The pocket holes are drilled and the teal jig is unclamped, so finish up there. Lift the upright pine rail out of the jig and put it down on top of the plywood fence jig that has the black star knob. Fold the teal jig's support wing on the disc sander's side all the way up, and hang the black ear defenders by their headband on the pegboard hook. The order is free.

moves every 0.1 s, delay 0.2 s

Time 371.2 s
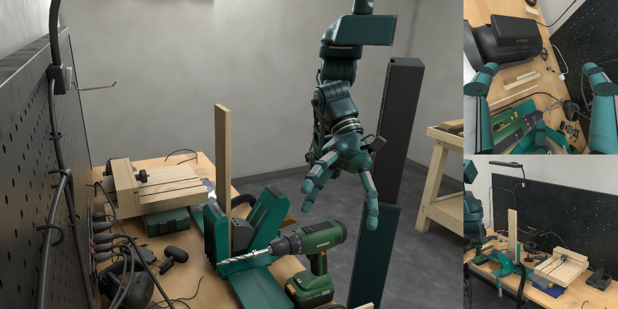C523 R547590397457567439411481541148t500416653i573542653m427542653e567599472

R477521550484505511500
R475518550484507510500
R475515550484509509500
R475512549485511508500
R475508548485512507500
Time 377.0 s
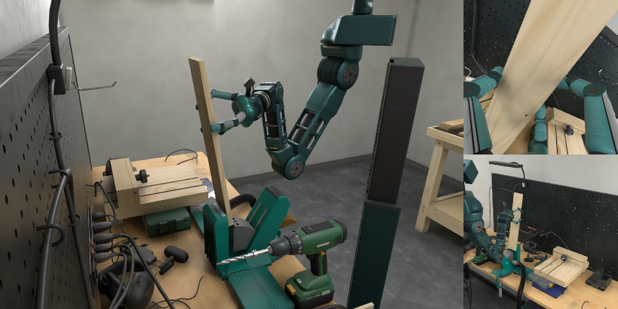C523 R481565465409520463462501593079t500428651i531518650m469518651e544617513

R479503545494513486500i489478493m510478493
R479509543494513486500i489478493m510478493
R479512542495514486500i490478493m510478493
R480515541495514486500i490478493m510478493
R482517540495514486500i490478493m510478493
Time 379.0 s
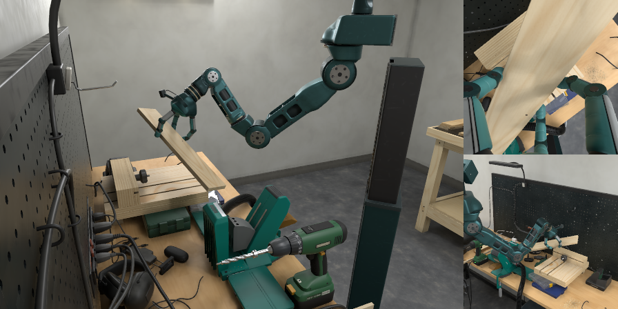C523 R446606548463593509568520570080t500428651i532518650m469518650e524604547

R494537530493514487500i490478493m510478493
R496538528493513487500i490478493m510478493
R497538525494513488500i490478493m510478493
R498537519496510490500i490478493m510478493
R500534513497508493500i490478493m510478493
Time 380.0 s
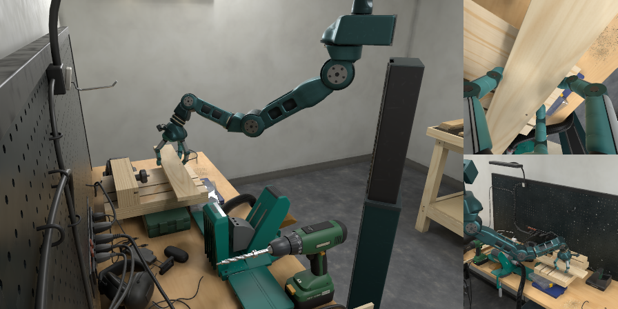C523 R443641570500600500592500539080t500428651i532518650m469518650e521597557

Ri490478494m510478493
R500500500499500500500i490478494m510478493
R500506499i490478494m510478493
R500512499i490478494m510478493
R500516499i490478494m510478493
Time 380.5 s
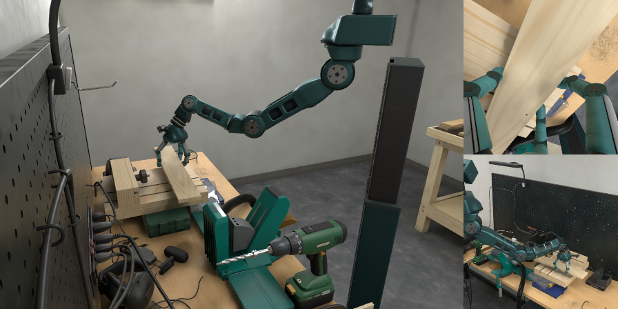C523 R443642570500600500592500539080t500428651i532518650m469518650e521598557

R500516500i490478494m510478493
R501513500i490478494m510478493
R501508500499500500500i490478494m510478493
R501503500i490478493m510478493
Ri489478493m510478493
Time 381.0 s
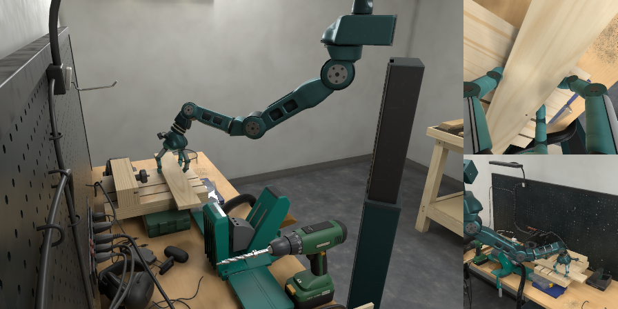C523 R443650569500600500592500539080t500428651i532518650m469518650e522599557

Ri490478493m510478493
Ri490478493m510478493
R500499500i490478493m510478493
Ri490478493m510478493
Ri490478493m510478493
Ri490478493m510478493
R500500500t500536500i491481495m509481495
Rt500515502i495493499m505494499
Rt500499500i501500500m499500500
Rt500499500
Rt500499500i502501500m498501500
Rt500500501i502501500m498501500
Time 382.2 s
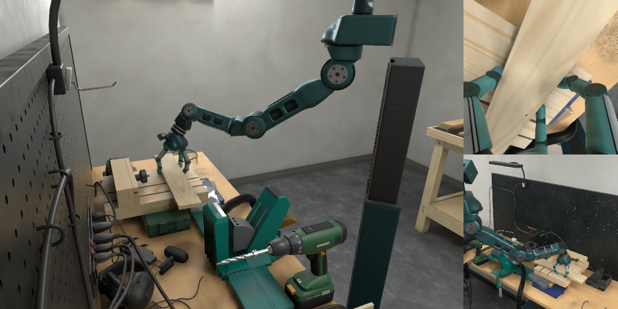C523 R443650569500600499592500539081t500426650i532518650m469518651e522599557

Rt500499500i505503500m495503500
Rt500498501i518511502m482510502
Rt500495501i526515502m471517501
Rt500494502i529517501m470517500
Ri525515498m474515497
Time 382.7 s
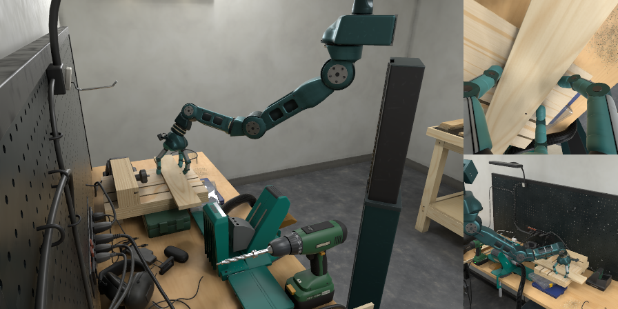C523 R443650569500600499592500539092t500423650i537522650m463521651e522599557

Rt500500501i519511497m491505499
Rt500503501m501500501
Rt500504500i497498501m505497502
Rt500505500i491495502
R499499499t500507499i494497502
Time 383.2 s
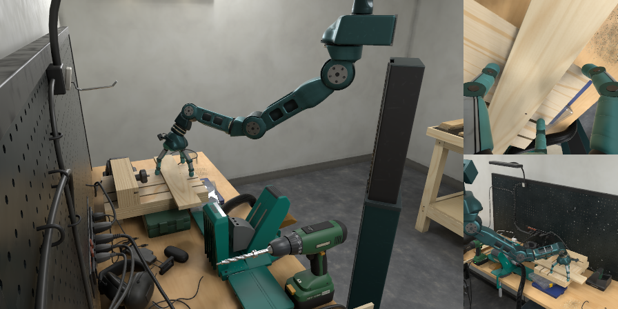C523 R443650569500600499592500539145t500418652i572542650m433539651e522599557

R498498499t500506500i495497501m502499500
R497499499
Rt500502501
Rt500505502i490494502m509495502
R500499499t500516502i476486502m523487502
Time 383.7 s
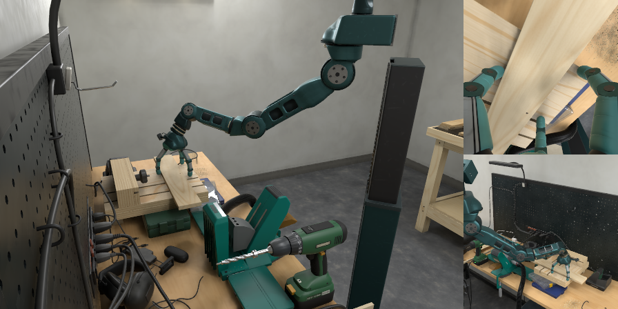C523 R442650569500600499592500539131t500426652i564537652m437536652e521598557

R500495499t500522502i469482501m530482500
R501490499t500497499i506504499m493504499
R500485500499500500500t500492498i517510498m481511498
R500481501t500492497i522513496m476514496
R500483501t500496499i510506498m489506498
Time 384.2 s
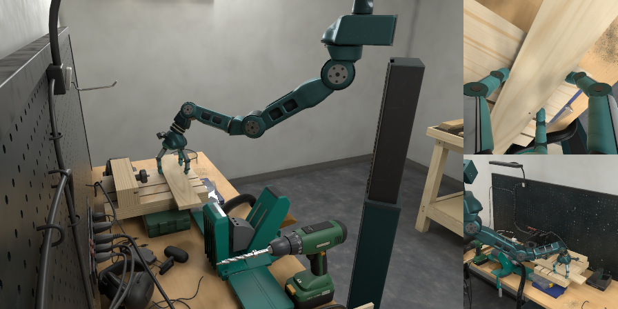C523 R442648569500600500592500539098t500433654i546527655m456526654e521598557

R500488500t500499500i501500499m498501499
R500494500t500501501i497498501m502499501
hold
R500500500t500501500m502499500
hold
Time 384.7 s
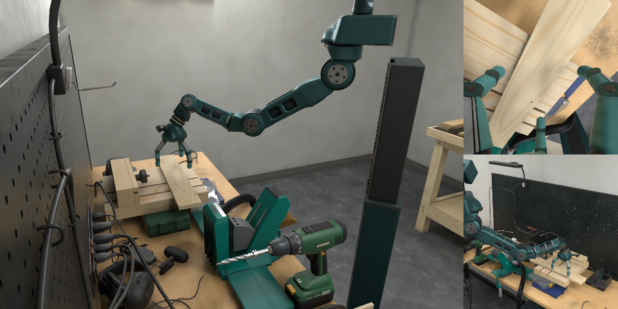C523 R442641569500600499592500539131t500426653i564537652m436537652e520596557

Ri499499500
R501497493499498501500t500505500i494497500m505497500
R502492484498497502500t500511500i490494500m510494500
R504487471497495503500t500511500i490494500m511494500
R505483459496493504500t500508500i490494500m511494500
R505483449496491505500t500505500i490494500m511494500
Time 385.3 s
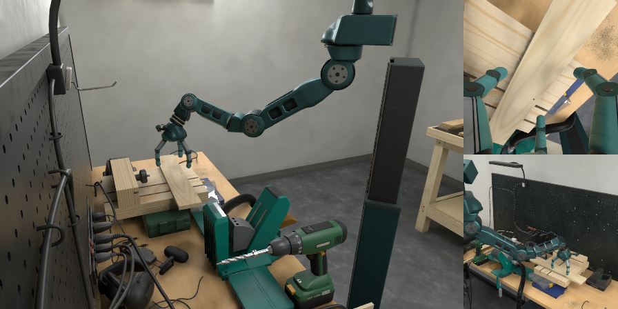C523 R443639566499600497591502541118t500432653i558534653m442534652e521597556

R503486445496491506500t500504500i490494500m511494500
R500491444495491506500t500506500i490494500m511494500
R497495444495492505500t500508500i490494500m509495500
R495498444496492505500t500509500i496497500m504498500
R495501444497493505500t500509500i496497500m504498500
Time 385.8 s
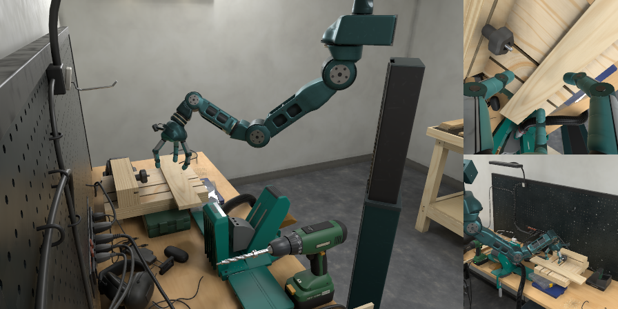C523 R444632541490599490584514553087t500443653i543525653m458524652e524604547

R495502443497493506500t500507500i499499500m501500500
R495503443496493506500t500505499i490494498m509495498
R495504444496493506500t500501500i499499500m501500500
R495505444497493506500t500501500i499499500m501500500
R496505443497494506500t500503500i503502501m497502501
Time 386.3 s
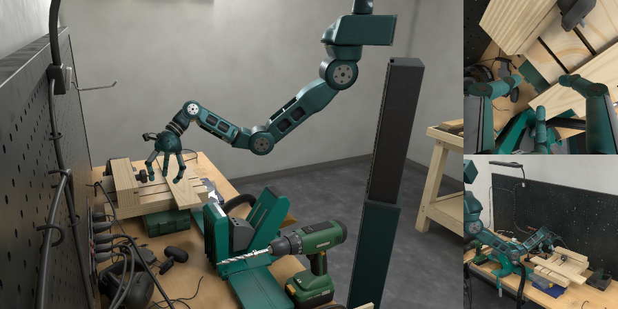C523 R442632511483597482574525562069t500455652i536521652m464521652e525606535

R497505443497494506500
R498505444497494507500t500503500
R499505443497494507500
R500504444497495507500
R500504445497495507500
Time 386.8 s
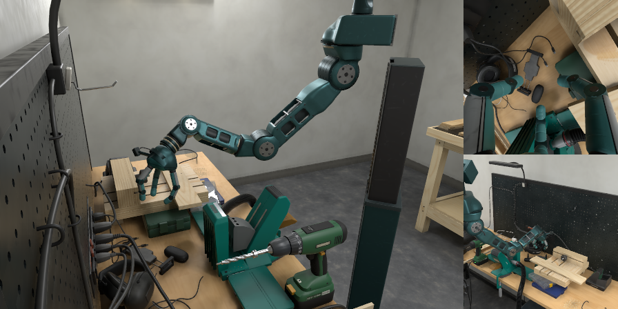C523 R440635482476594475564535569066t500458652i535520653m464521652e527606523

R501504451497495506500
R502504459498496505500
R502502471498497504500
R501501480
R500500490
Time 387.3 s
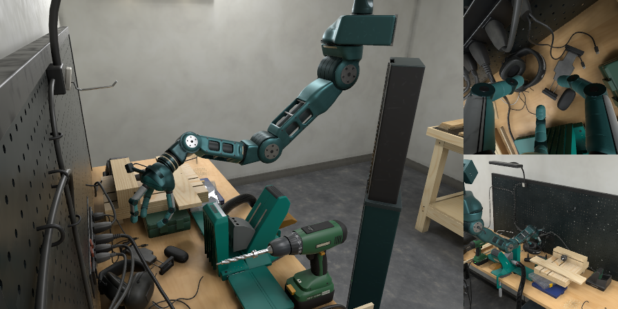C523 R440637455468590469553544572066t500459652i535520653m464521652e528603512

R500500497500500501500
hold
hold
hold
R501503500e500504501
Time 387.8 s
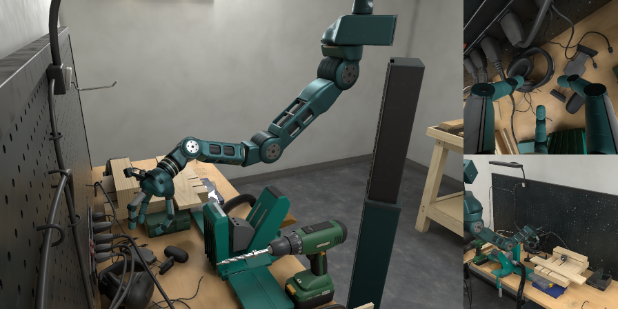C523 R440637450467588467551546572066t500459652i535520653m464521652e528602509

R501510500e500511501
R500519500e500518500
R500525500e500522501
R500528500e500523501
R500526500e500522501
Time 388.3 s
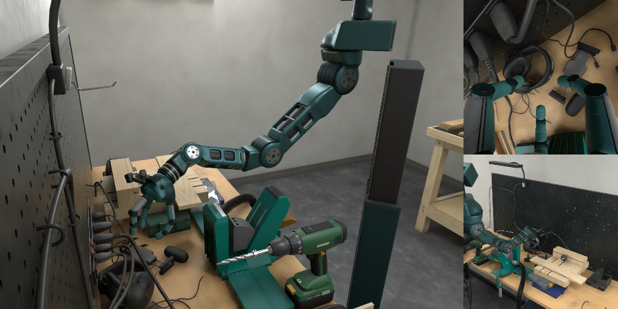C523 R440643450467588467551546572066t500459652i535520653m464521652e528606509

R500522500e500522501
R500519500e500522501
R500519501e500522501
R500516501e499521500
R500509500e499514500
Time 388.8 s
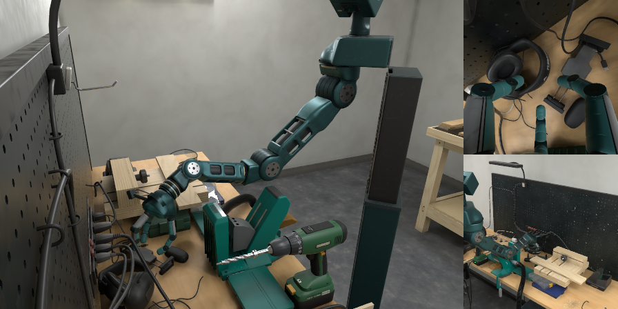C523 R440655450467588467551546572066t500459652i535520653m464521652e528618509

hold
hold
hold
hold
R497508498t500502500i498499500m501499500
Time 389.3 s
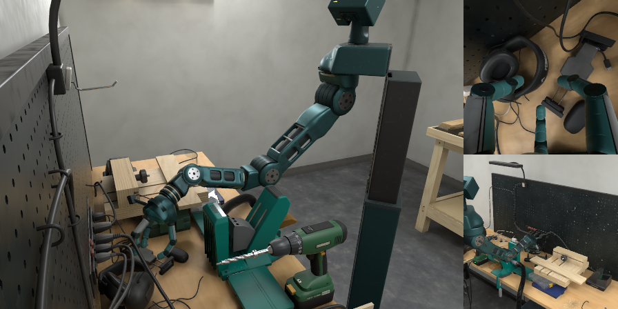C523 R440658450467588467551546572066t500459652i535520653m464521652e528624509

R494516495499500500500t500505500i495497500m504498500
R492522492499499500500
R492524492t500505500i495497500m504498500
R493521493t500505500i495497500m504498500
R496517496t500505500i495497500m503498501
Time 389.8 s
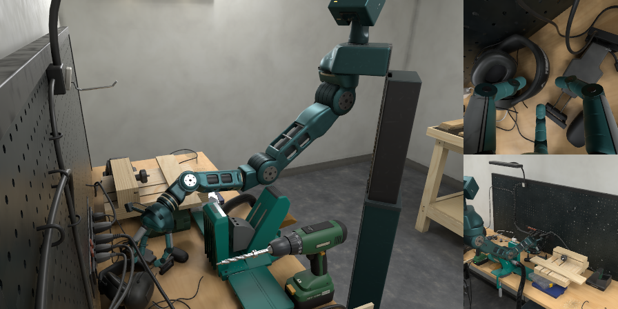C523 R438665447467588466551547572057t500463652i531518653m468519652e526621508

R498513500500500500500t500505500i495497500m502499501
Rt500505500i495497500m504498500
Rt500505500i495497500m505497500
Rt500505500i495497500
Rt500505500i495497500m504498500
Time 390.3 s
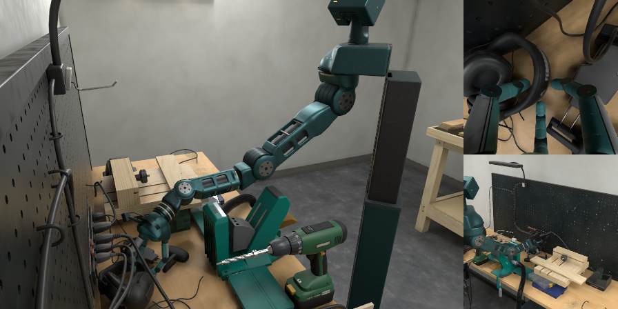C523 R436671446467588466551547572042t500471652i524514653m473515652e522616506

Rt500505500i495497500m505497500
Rt500505500i495497500m505497500
Rt500502500i495497500m501500500
Rt500499500i495497500
Rt500507497i491495496m510494496
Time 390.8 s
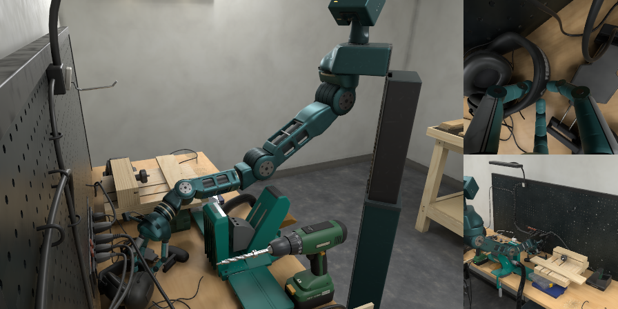C523 R436670446467588466551547572029t500477653i518510653m478513653e523616506

Rt500520491i478487485m525486486
Rt500525488i472484479m529483482
Rt500526487i474485481m529483481
Rt500528484i479488484m516491490
Rt500531481i479487483
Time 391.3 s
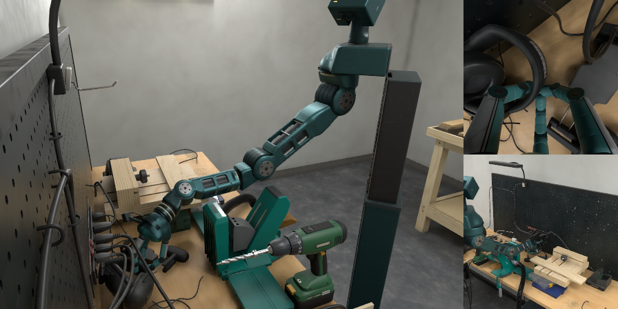C523 R436671446467588466551547572008t500478653i506504647m493504646e523616506

Rt500532480i478486481m515491490
Rt500533479i477485480m516490488
Ri477484479m515490488
Rt500532480i478484479m515490488
Ri478483480m515490489
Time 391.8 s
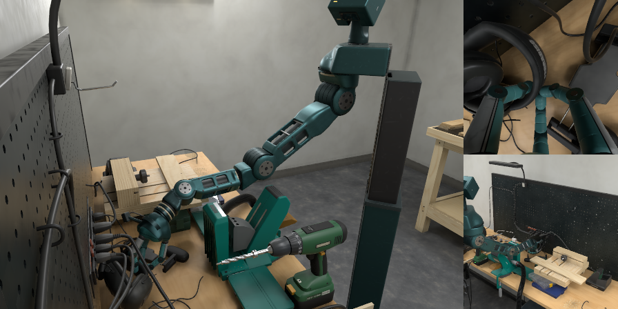C523 R436671446467588466551547572007t500478652i506504647m494504646e523616506

Ri478483480m514490489
Ri479482480m514490490
Ri479482480m514490490
Ri479482480m514489490
R501498500t501532479i479481479m513490490
Rt501533479i479481479m513490490
Rt501533479i479481479m512490490
Rt501533479i479480479m512490491
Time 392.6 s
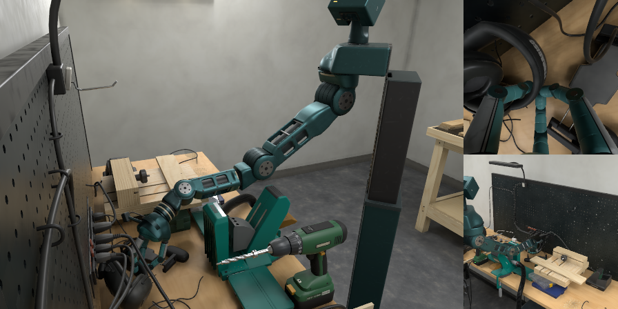C523 R436671446467588466551547572007t500478652i506504647m494503646e523616506

Rt501533479i480480479m511490492
Rt501533479i480480479m511490492
R502496505t501533478i480480478m510490492
R505492512t501533478i480479478m510490492
R509487522t501533478i480479478m509491493
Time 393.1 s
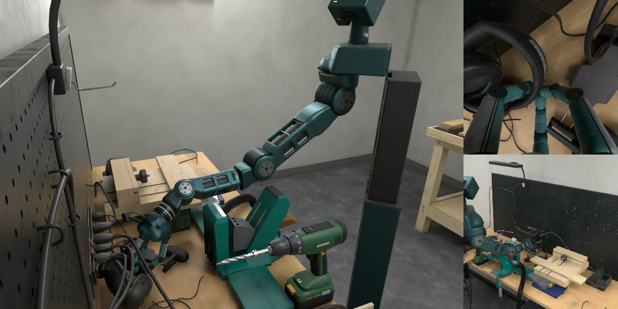C523 R436670446467588466551547572007t500478652i506504647m494504646e523616506

R513483529t501533478i480479478m509491493
R516476534t501533478i480479478m508491494
R518468535t501533478i480478478m508491494
R519461533t501533478i480478478m507491495
R519456531t500533479i481481481m521488481
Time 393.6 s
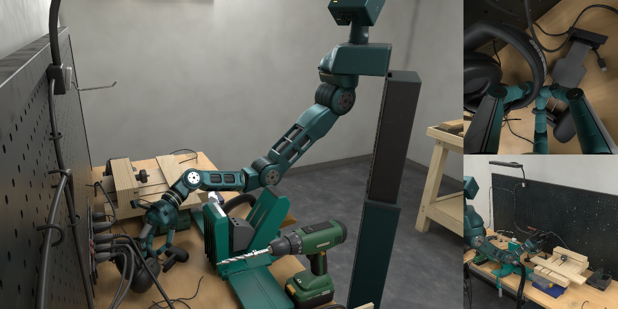C523 R441664457467588466551547572007t500478652i506504647m494504647e530628514

R513453531501499504500t501533479i481478480m516491488
R504454533504498509500t501532479i481478479
R496454535507496513500t501533479i481478480
R492454536508496516500t501533479i481478480m516491487
R491455535509495516500t501533479i482478480
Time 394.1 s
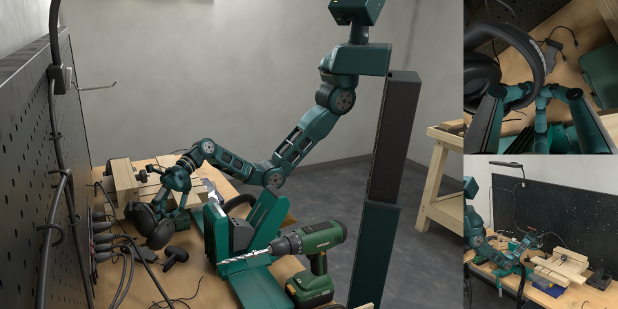C523 R448642474462587468547548574007t500479652i506504647m494504647e533633521

R491456535510495516500t501533479i482479480
R492458534510495516500t501533479i482479481
R493460533510495516500t501533479i482479481m516490487
R494461532511495516500t501533479i483479481m516490487
R494462532511495516500t501533479i483479482
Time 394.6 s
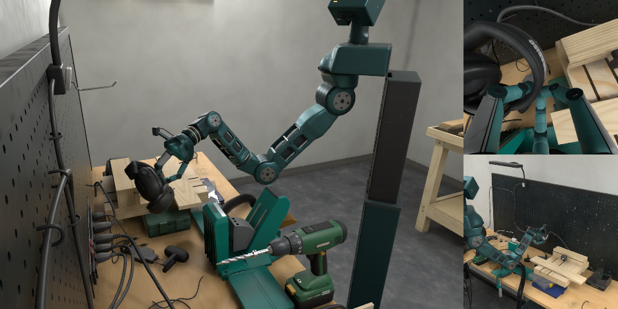C523 R443620492440577479527544585007t500479652i506503647m494504647e528630527

R495463531511495515500t501533479i483479482m516490487
R495464531511495515500t501533479i483479482m516490486
R495464530511496515500t501533479i484479482m516489486
R495464529512496515500t501533479i484479482m516489486
R495465528512495514500i484479483m516489486
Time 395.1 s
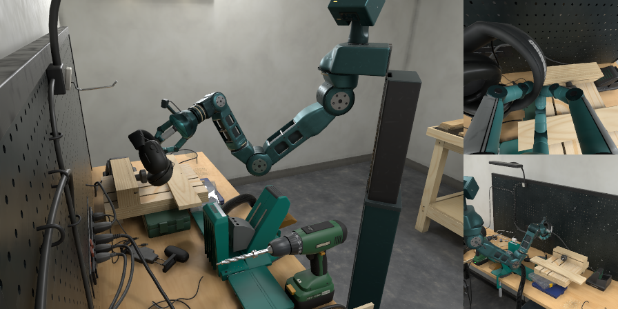C523 R439601509422561487508530595007t500479652i506503648m494504647e523625534

R495465527512495514500i484479483m516489486
R494466527511496514500i484479483m516489486
R494467525511496514500i485479483m516489485
R493467524512496514500i485479483m516488485
R492468522512495514500i485479484m516488486
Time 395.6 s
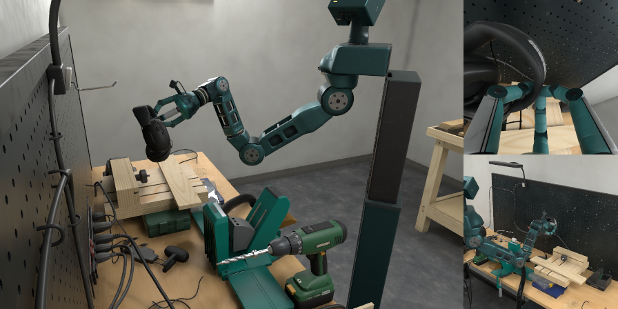C523 R435582523409541492495509599007t500479652i506503648m494504646e518618543

R490469521513496514500i486479484m516488486
R489469519513496514500i486479484m516488485
R486470515513496514500i486479484m516488485
R483472511512496514500i486479485m516488485
R481476506511497512500i486479485m516487485
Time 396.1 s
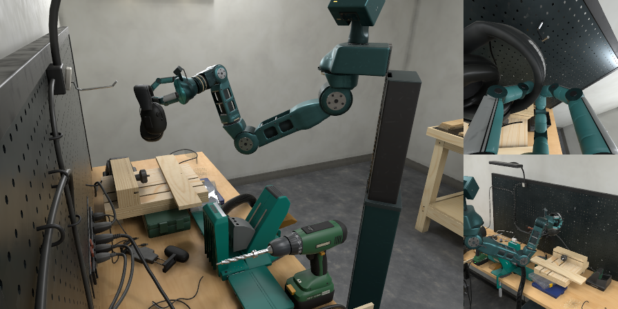C523 R431567534403521491488486598007t500479652i506503648m494504646e514610551

R481479503510497510500i487479485m516487485
R484484501508498508500i487479485m516487485
R489489500506499506500i487480485m516487484
R494494499503499503500i487480485m517487484
Ri487480485m517487484
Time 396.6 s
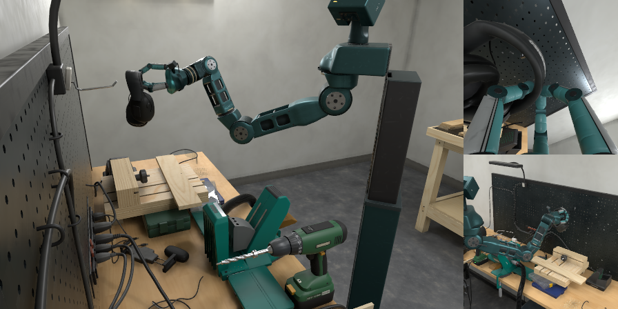C523 R421553538401501487488461591006t500479651i506503648m494504646e510602554

Ri487480485m517486484
Ri488480486m517486484
Ri488480486m517486484
R501499500500500501500i488480486m516486484
R499499500i489480487m516486484
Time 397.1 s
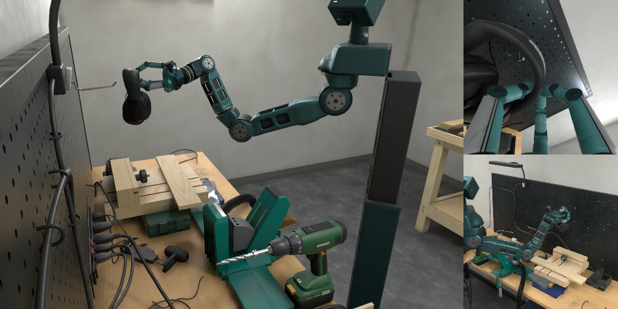C523 R419552537401499486488458590006t500479651i505503648m494504646e509601554

R493499498500499500500i489480487m517486484
R486498494500497500500i489480487m517486483
R476498489501495501500i489480487m517485483
R468499486501493501500i489480487m517485483
R463498484501492501500i490480487m517485483
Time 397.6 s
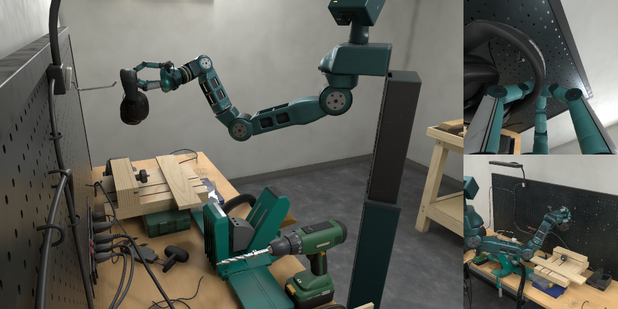C523 R416552536401498484487457589006t500479651i505503648m494504646e509599553

R463498485501493501500i490480488m517485483
R467502487501494501500i490480488m517485483
R474507489501495501500i490480488m517485483
R484511492501496500500i490480488m517485483
R492514495i491480488m517485482
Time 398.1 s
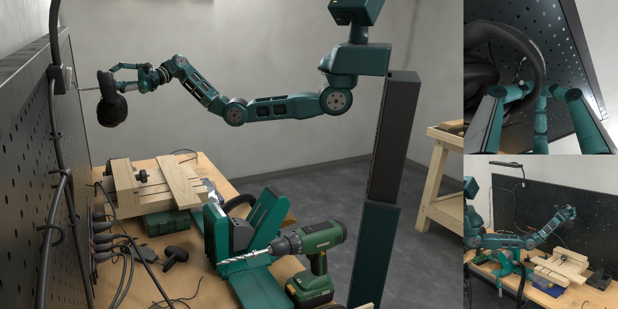C523 R398552529404497473477454586006t500479651i505503648m494503646e504583551

R497514498i491481488m517484482
R498512499i491481488m517484482
R499505500i491481489m517484482
Ri491481489m517484482
R501501500t500532479i492481489m516484482
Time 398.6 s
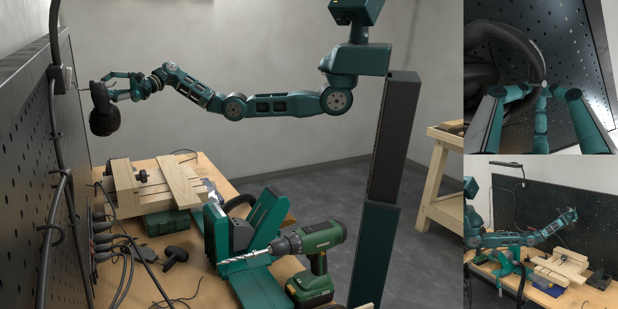C523 R393559526405497469474453585006t500479651i505503648m494503646e503579550

Ri492481489m516484482
Ri492481489m516484482
Rt500525486i491489492m514489487
Rt500509496i498495498m505495496
R500501500t500499500i501500500m499500500
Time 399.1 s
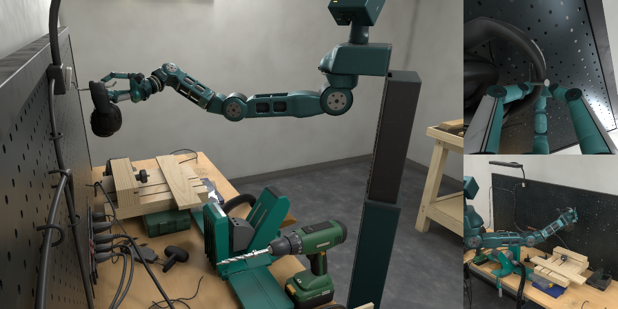C523 R393559526405497469474454585006t500479651i505503648m494503646e503579550

Rt500499500i501501500m499501500
Rt500499500i502501500m498501500
Rt500499500i502501500m497501500
Rt500495500i508504501m492505502
Rt500486501i521512503m481511505
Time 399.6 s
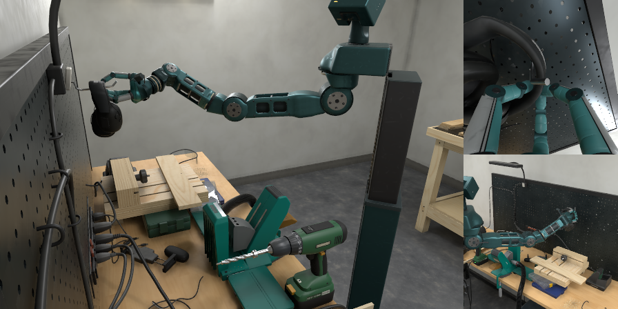C523 R393559526405497469474454585009t500477652i507504648m493504646e503580550

Rt500482500i526515503m475515505
Rt500481500i524514502m476514504
Rt500482500i520511501m480512502
Rt500485501i515509501m484509501
Rt500492501
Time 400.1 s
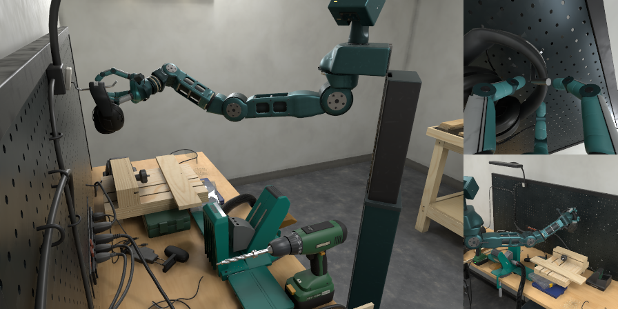C523 R393559526405497469474454585058t500458652i531518652m470517651e503580550

Rt500498500
Rt500502500
hold
Rt500501500
hold
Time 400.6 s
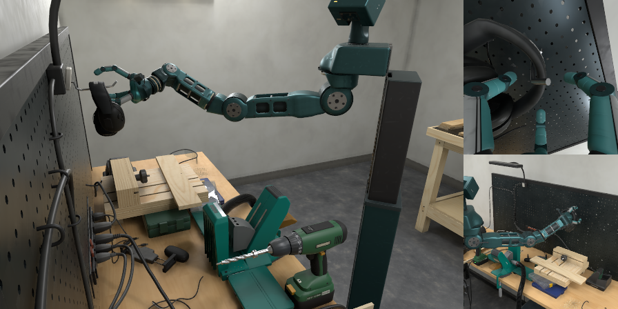C523 R393559526405497469474454585090t500446653i545526653m454526652e503580550

hold
hold
R502500501
R510500503
R520501507
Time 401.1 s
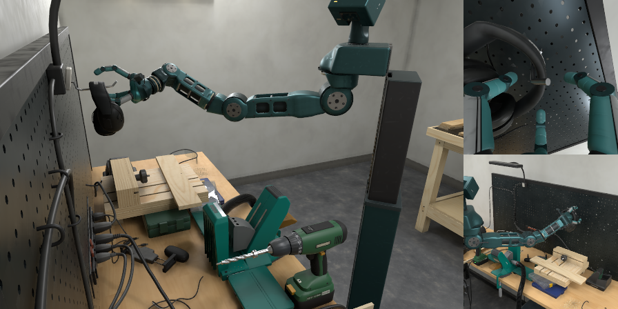C523 R393559526405497469474454585089t500447653i546526653m454526652e503580550

R532501511
R541501511499500501500
R546504504494499501500
R547506494489498502500
R547509484484497502500
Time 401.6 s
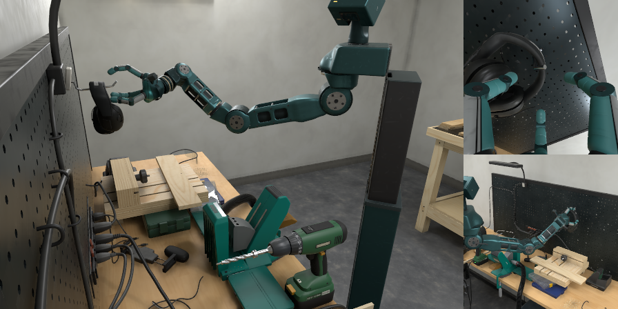C523 R403560529405497469474454585089t500447653i546526653m454526652e507594552

R546511477481496503500
R547513471480496502500
R547513469480496502500
R548513469479496502500
R548514469479496502500
